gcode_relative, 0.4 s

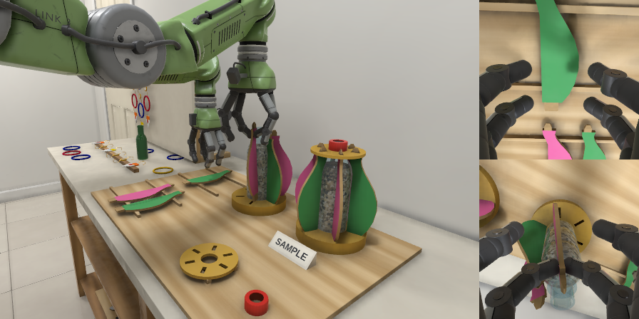R 525 -168 941, 0 1 -100, -29 96 1, 59, tips 18 -38 147, 18 37 147, -18 10 143, -18 -6 141. L 600 59 828, 0 0 -100, -17 -98 0, 49, tips 18 33 146, 18 -32 146, -18 -32 147, -18 32 146. Base. Camera 35 -583 1066, 71 65 -27, 67 -74 1

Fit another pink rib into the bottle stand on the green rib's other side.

T1 G91 G1 X0.9 Y0.0 Z1.3 A1.0 B0.5 C0.0 S59.2
T2 G91 G1 X0.0 Y0.0 Z0.0 A0.0 B0.0 C0.0 S48.8
